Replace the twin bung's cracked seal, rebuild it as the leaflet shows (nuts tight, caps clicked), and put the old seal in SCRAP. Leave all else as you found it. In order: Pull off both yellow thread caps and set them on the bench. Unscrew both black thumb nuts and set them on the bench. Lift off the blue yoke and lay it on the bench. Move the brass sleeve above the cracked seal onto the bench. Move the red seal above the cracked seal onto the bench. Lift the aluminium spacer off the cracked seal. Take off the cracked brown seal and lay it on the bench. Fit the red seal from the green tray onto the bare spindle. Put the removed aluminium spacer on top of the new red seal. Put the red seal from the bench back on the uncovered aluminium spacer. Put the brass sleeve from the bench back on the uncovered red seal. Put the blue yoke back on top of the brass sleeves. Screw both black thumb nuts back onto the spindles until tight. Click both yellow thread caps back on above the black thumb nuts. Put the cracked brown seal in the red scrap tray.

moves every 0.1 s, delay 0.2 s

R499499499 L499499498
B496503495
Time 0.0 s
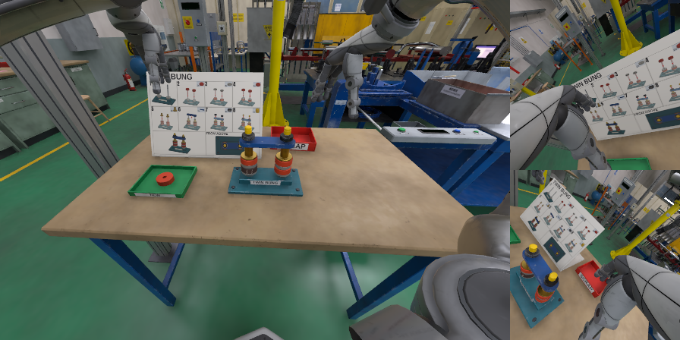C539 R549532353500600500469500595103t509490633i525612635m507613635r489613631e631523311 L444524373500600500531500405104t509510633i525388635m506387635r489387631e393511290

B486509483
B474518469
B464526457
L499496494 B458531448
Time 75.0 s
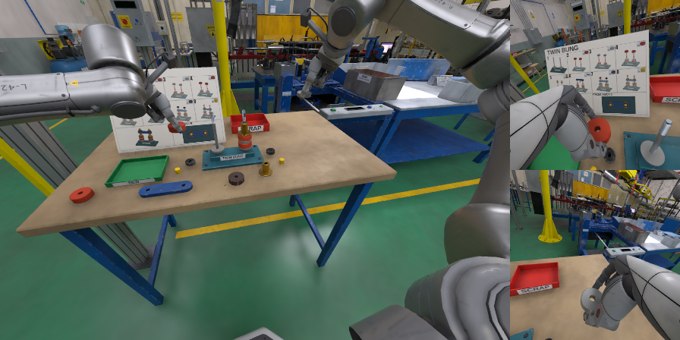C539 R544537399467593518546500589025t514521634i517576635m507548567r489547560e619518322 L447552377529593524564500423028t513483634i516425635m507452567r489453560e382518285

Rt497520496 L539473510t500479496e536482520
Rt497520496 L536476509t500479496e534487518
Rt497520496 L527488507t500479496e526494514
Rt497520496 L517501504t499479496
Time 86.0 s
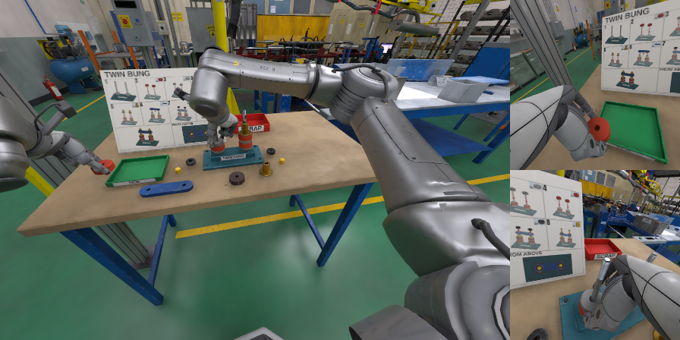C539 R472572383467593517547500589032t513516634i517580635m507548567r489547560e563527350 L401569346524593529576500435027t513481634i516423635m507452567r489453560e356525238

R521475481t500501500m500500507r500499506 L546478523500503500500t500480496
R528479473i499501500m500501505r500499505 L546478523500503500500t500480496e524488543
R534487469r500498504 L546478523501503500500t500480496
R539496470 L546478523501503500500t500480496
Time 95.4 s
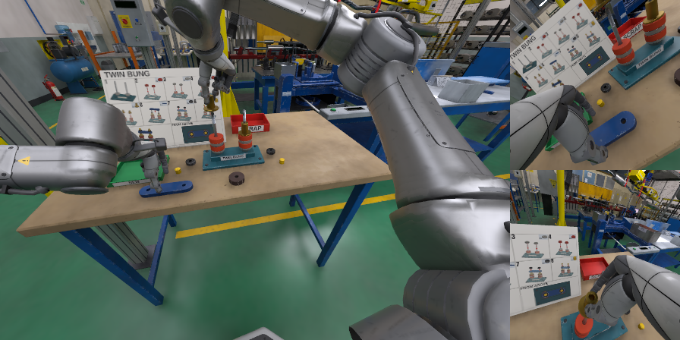C539 R472537383467593517546500589010t515530634i518563635m507549568r489547560e561509344 L438581342500600500521500402041t512489634i516410635m507453580r489456571e368520268

R503504498t506520495 L500516499i500505500
R502507499t506520494 L500518499t500497500i500505500
R501511499t507519494 L501515499t500497500i500505500
R501517499t507519494 L501507499i500505500
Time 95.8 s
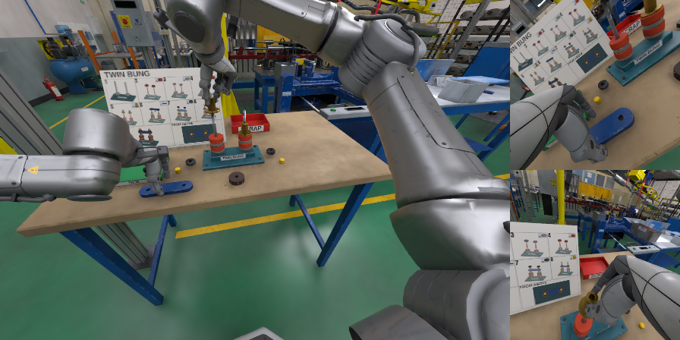C539 R472539383467593518546500589010t515530634i517564636m507549568r489547560e561509344 L438586342500600500521500402036t513486634i516414635m507453580r489456571e368523268

R501523499t507519494 Li500505500
R501528499t506519495 Lt500498500i500505500
R501529499t506518495 Lt500497500i500506500
R501525499t507519495i504480492 Lt500496500i500506500
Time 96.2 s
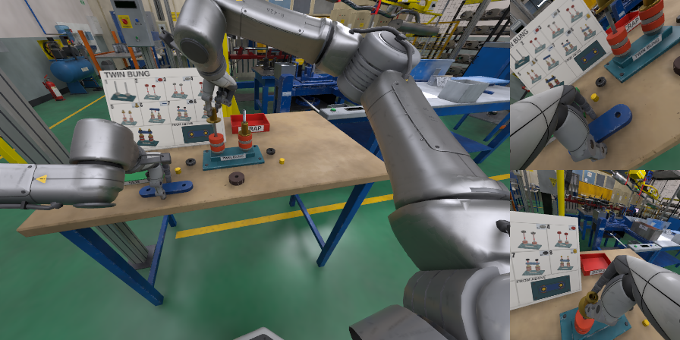C539 R472549383467593518546500589009t515530634i517564636m507549568r489547560e563515346 L438589343500600500520500402031t513484634i516419636m507453580r489456571e367526269

R501520499t507519494 Lt501496500i501506500
R501513499t507519494 Lt501496500i501507499
R501508499t506519495i502480492 Lt501496500i501507499
Rt507519495 Lt501496500
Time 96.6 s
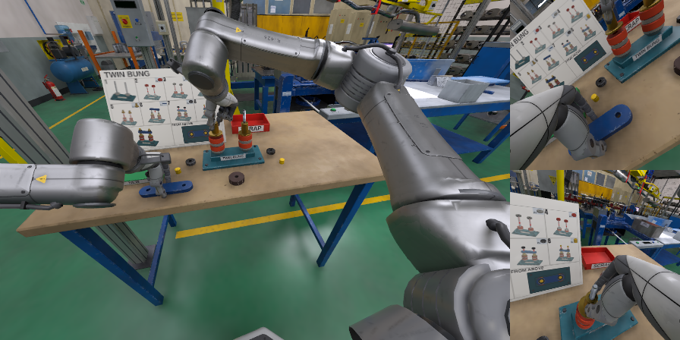C539 R472558383467593518547500589010t515530634i519564636m507549568r489547560e563518347 L438588343500600500520500402025t514480634i516423636m507453580r489456571e367526269

Rt507518495 Lt500498500i500503500
Rt507519494 Lt500491499i501510498m500500498r500500498
Rt507520494 Lt501483496i502517495m500500496r500500497
Rt507519494 Lt502481495i503520494r500500497
Rt507519495 Lt502480495i503521494m500500497r500500497
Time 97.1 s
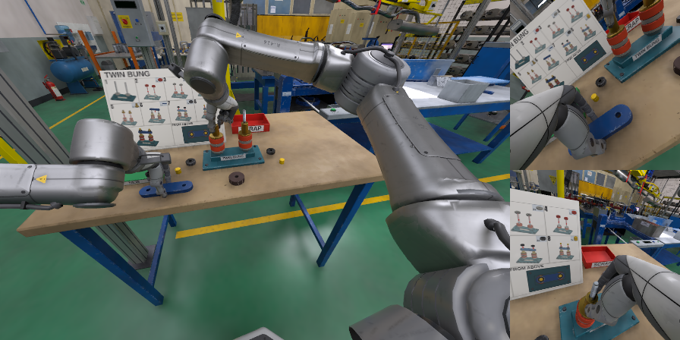C539 R472560383467593518546500589010t515530634i517563635m507549568r489547560e563520348 L438588343500600500520500402022t514477634i516425635m507453578r489456570e367526269

Rt504511498i502488496 Lt502480496m500500497r500500497
R501499499t501502500i500498500 L501499499t501480496m500500497r500500497
R501498499t500499500i500501500 L501495499t501480496m500500497r500499497
L501488499t501480495m500500497r500499497
